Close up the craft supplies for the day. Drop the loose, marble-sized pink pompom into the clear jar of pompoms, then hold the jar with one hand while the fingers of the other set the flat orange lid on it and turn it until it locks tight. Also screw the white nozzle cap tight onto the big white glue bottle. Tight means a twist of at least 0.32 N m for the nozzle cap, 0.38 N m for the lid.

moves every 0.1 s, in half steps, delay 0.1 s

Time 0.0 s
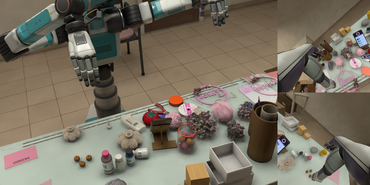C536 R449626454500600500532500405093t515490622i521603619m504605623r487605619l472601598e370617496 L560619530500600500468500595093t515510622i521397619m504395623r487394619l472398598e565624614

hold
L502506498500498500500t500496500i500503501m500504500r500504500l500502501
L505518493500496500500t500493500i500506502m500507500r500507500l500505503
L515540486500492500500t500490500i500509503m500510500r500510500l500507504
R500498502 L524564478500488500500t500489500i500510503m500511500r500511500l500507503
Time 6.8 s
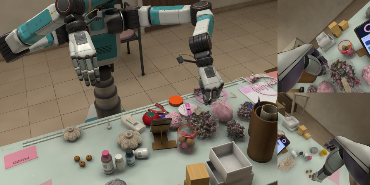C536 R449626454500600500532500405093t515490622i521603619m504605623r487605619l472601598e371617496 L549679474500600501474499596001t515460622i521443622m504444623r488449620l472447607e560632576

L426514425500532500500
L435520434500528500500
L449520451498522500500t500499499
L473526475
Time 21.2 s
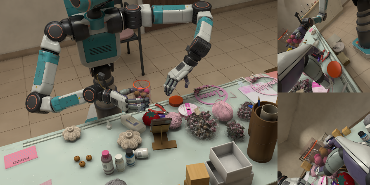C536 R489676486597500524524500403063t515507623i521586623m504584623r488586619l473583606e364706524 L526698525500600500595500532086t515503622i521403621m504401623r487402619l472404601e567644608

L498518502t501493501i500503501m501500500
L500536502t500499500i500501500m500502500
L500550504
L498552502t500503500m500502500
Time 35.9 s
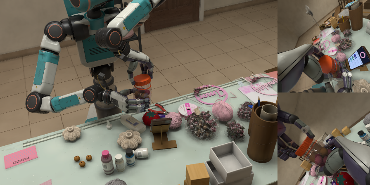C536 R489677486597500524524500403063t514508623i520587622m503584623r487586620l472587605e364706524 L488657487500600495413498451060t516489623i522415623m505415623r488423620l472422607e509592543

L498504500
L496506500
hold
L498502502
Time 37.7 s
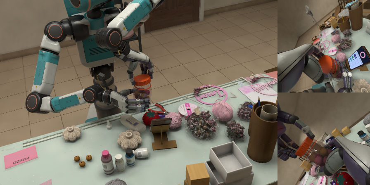C536 R489677486597501524524500403063t514508623i520587622m503584623r487586620l471584605e364706524 L488657487500600495413498451060t516489623i521415623m504415623r488423620l472422607e509592543

Rl502504499
L502502500t499468490r501503499
L500504498
L498504500
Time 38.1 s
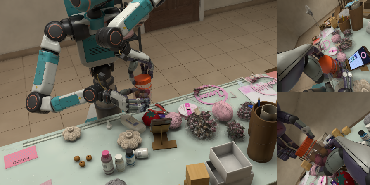C536 R489677487597501524524500403063t514508623i520587622m504584623r487586620l472588604e364706524 L489657488500600495413498451060t516489623i521415623m504415623r488423620l472422607e509592544

L498504500t499468490r501505499
L500502500
L500500500
L500500502
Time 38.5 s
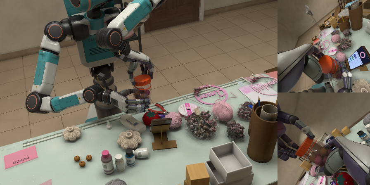C536 R489677486597501524524500403063t514508623i520587622m504584623r487586620l472589604e364706524 L488657487500600495413498451060t516489623i521415623m504415623r488422620l472422607e509593543

L500502502
L500504502
L500506500
hold
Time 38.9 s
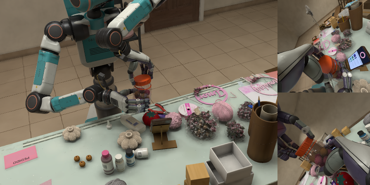C536 R489677486597501524524501403063t514508623i520587622m504584623r487586620l472589604e364706524 L488657487500600495413498451060t516489623i521415623m504415623r488423620l472422607e509593543

L498502500
L498500500
hold
hold
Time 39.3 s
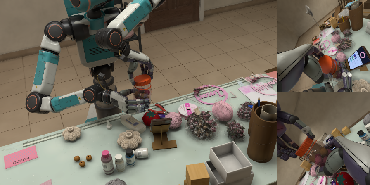C536 R489677486597501524524501403063t514508623i520587622m504584623r487586620l472589604e364706524 L488657487500600495413498451060t515489623i521415623m504415623r488422620l472422607e509593543

L498504500
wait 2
L496500500
hold
L498500502
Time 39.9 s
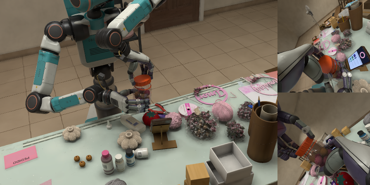C536 R489677486597500524524501403063t514508623i520587622m504584623r487586620l472589604e364706524 L488657487501600496413498451060t515489623i521415623m504415623r488422620l472422607e509593543

hold
L502504500
hold
hold
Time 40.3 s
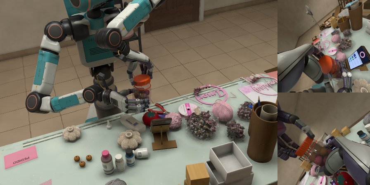C536 R489677486597500524524501403063t514508623i520587622m504584623r487586620l472589604e364706524 L488657487501600496413498451060t515489623i521415623m504415623r488422620l472422607e509593543

L496500502
L494500503
hold
L496500504
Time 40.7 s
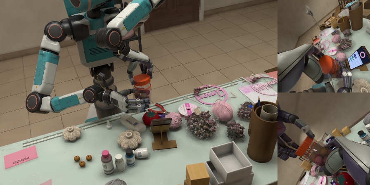C536 R489677486597500524524500403063t514508623i520587622m504584623r487586620l472589604e364706524 L488657487501600495413498451060t516489623i521415623m504415623r488422619l472422607e509593543

L496500504
L498498504t498468490
L501498506
L500500504
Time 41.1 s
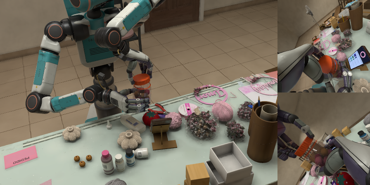C536 R489677487597500524524500403062t514508623i520587622m504584623r487586620l472589604e364706524 L488656488500600495413498451060t516489623i521415623m504415623r488423619l472422607e509592543

L500502502
L498504500
hold
L500504502
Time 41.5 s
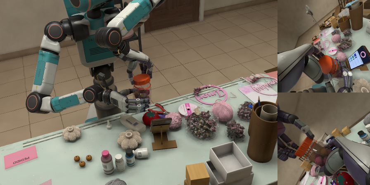C536 R489677487597500524524500403062t514508623i521587622m504584623r487586620l472589604e364706524 L488657488500600495413498451060t515489623i521415623m504415623r488423619l472422607e509592543

L500504500
Rt506539488i500474498m499489498l500499500 L500504500
L500502502
L500500504
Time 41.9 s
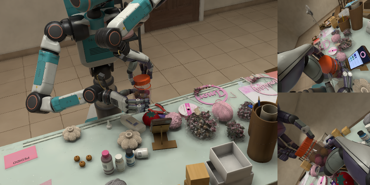C536 R489677486597500524524500403062t514508623i520587622m503584623r487586620l472588605e364706524 L488657488500600495413498451060t515489623i521415623m504415623r488423619l472422607e509593543

Rm500490499l500503499
L500502502
hold
Rl500503499 L500506498
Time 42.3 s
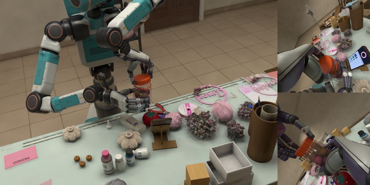C536 R489677487597500524524500403062t514508623i520587622m503584623r487586620l472590604e364706524 L488657488500600495413498451060t515489623i521415623m504415623r488422619l472422607e509593544

L498504500
L498502502
L500500502
hold
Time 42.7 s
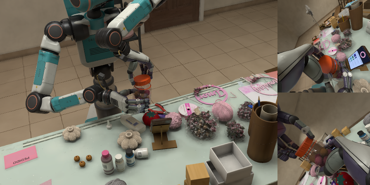C536 R489677486597500524524500403062t514508623i520587622m503584623r487586620l472593603e364706524 L488657487500600495413498451060t515489623i521415623m504415623r488423619l472422607e509593543

L502502502
L502504502
L500506500
L500504502
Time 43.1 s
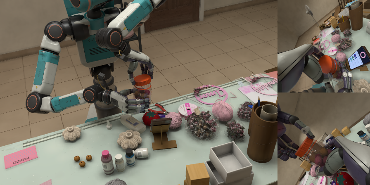C536 R489677486597501524524500403062t514508623i520587622m503584623r487586620l472593603e364706524 L488657487500600495413498451060t515489623i521415623m504415623r488422619l472422607e509593543

L502502502
L500500502
hold
L498504500
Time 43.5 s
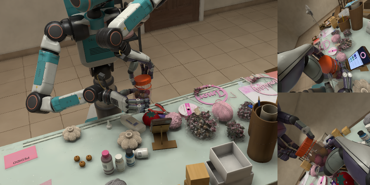C536 R489677486597501524524500403062t514508623i520587622m503584623r487586620l472593603e364706524 L489657487500600495413498451060t515489623i521415623m504415623r488422619l472422607e510593543

hold
hold
L500500502
L502498502
L500500500
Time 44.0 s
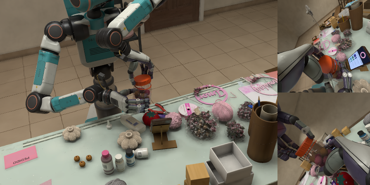C536 R489677486597500524524500403062t514508623i520587622m503584623r487586620l472593603e364706524 L489657487500600495413498451060t515489623i521415623m504415623r488422619l472422607e509593543

L500502500
L500504502
L498504502i499524498m501516497r500504500
hold
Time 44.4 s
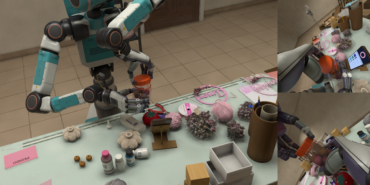C536 R488677487597501523523500403062t515508623i520587622m503584623r487586620l472593603e364706524 L488657487500600495413498451060t515489623i521415623m504415623r488422619l472422607e509593543

L504502500
L502500500
hold
hold
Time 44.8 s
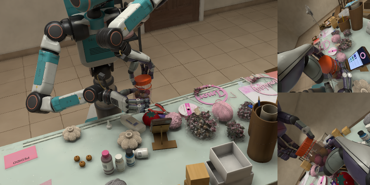C536 R489677486597501524524500403062t515508623i520587622m503584623r487585620l472593603e364706524 L489657487500600495413498451060t515489623i522415623m504414623r487422620l472422607e510593543

L496504500
L496506500
hold
L500502500
